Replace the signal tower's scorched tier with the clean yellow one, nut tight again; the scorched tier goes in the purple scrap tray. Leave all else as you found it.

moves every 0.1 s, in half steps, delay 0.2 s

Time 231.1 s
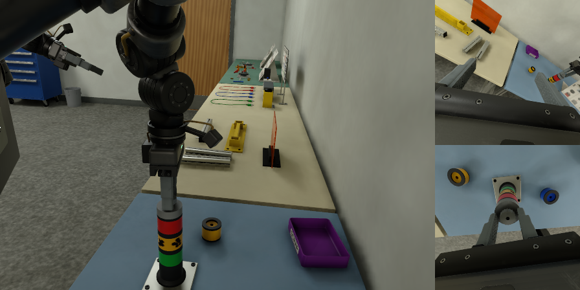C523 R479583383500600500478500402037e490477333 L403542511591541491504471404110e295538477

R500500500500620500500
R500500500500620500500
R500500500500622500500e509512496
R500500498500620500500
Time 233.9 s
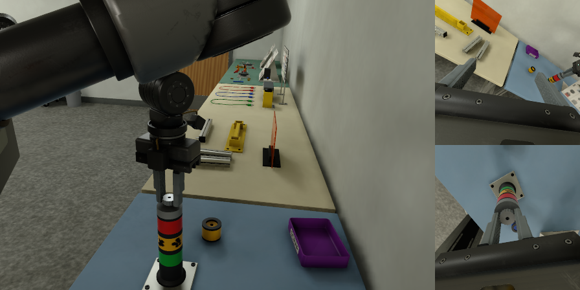C523 R479583383500600500598500479026e500493330 L403542511591541491504471404110e295538477

R500500500500378500500
R500500500500380500500e494484499
R500500500500380500500
R500500500500380500500
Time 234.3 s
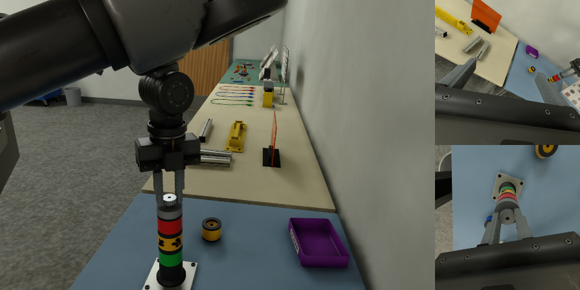C523 R479583383500600500583500556026e499490330 L403542511591541491504471404110e295538477

R500500500500378500500e491484502
R500500500500378500500
R500500500500378500500
R500500500500380500500
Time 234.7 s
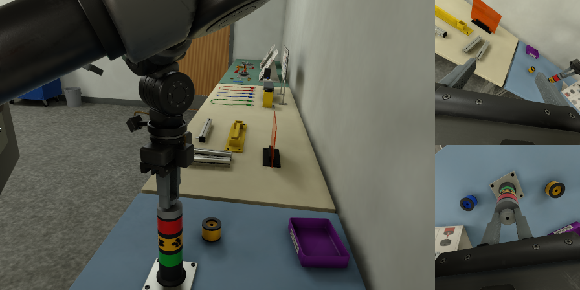C523 R479583383500600500516500599026e497487330 L403542511591541491504471404110e295538477

R500500500500380500500e489482504
R500500500500382500500
R500500500500380500500
R500500500500380500500
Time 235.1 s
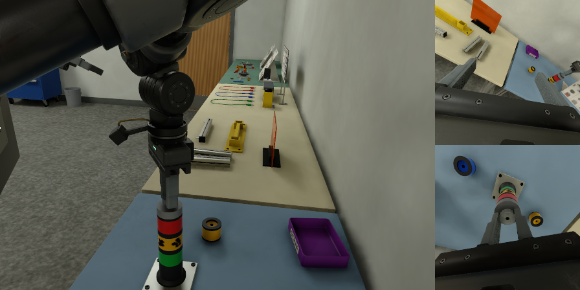C523 R479583383500600500440500580026e496484331 L403542511591541491504471404110e295538477

R500500500500380500500e488482506
R500500500500380500500
R500500500500380500500
R500500500500380500500
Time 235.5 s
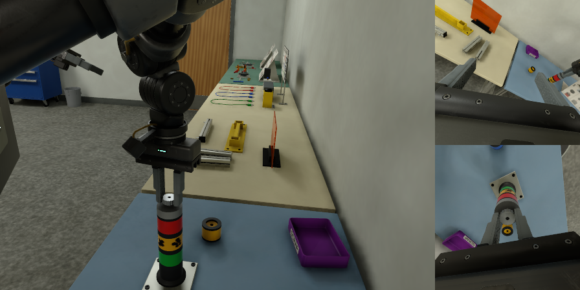C523 R479583383500600500401500512026e494481331 L403542511591541491504471404110e295538477

R500500500500380500500e487484505
R500500500500378500500
R500500500500378500500
R500500500500380500500
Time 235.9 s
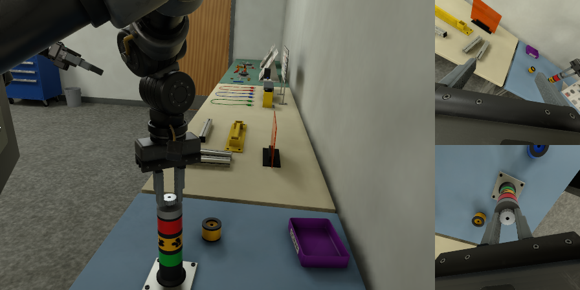C523 R479583383500600500423500436026e491479332 L403542511591541491504471404110e295538477

R500500500500380500500e487482505
R500500500500380500500
R500500500500380500500
R500500500500386500500
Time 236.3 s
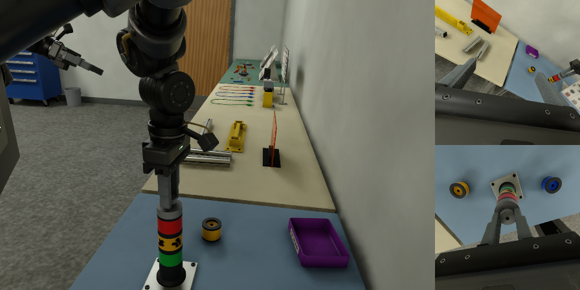C523 R479583383500600500493500400026e489476333 L403542511591541491504471404110e295538477

R500500500500424500500
hold
R500500500500494500500
hold
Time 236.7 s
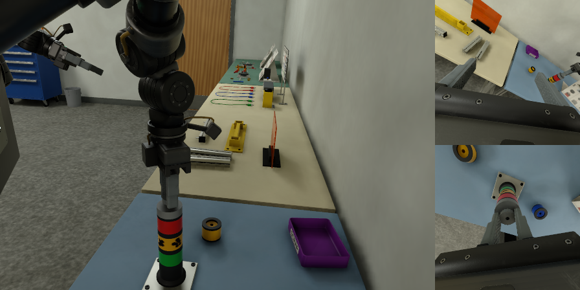C523 R479583383500600500545500411026e488475334 L403542511591541491504471404110e295538477

hold
R500500500500502500510
R500500500500512500500e498496500
R500500500500548500500
R500500500500588500500
R500500500500614500500
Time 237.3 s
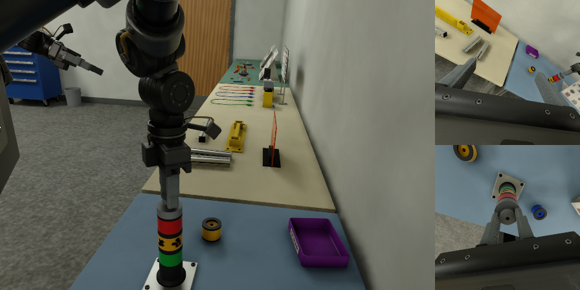C523 R479583383500600500541500409036e488475334 L403542511591541491504471404110e295538477

R500500498502620500500e512512492
R500500498500620500500
R500500498500620500500
R498500500500620500500
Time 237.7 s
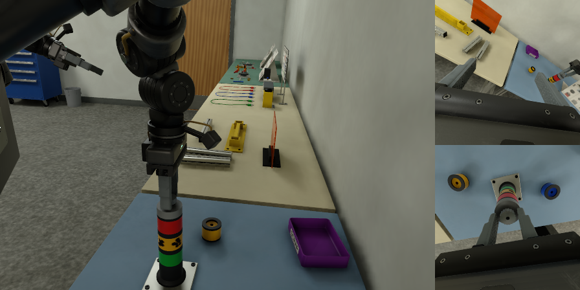C523 R479583383500600500468500405036e490477333 L403542511591541491504471404110e295538477

R500500500500622500500e509512496
R500500500500622500500
R500500500500620500500
R500500500500620500500
